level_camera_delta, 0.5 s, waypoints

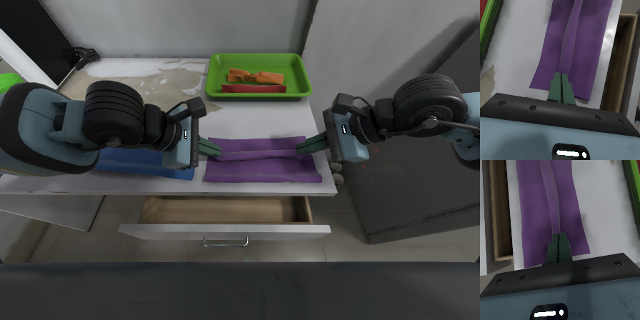R 151 334 246, -58 79 20, -5 -29 96, 2. L -60 334 239, 56 78 27, 5 29 -95, 2. Base. Head 0 57. Camera 498, 0 84 54, 100 0 0

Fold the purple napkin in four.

R501509487493500500502 L500508488493500500502 B500500500 E499499
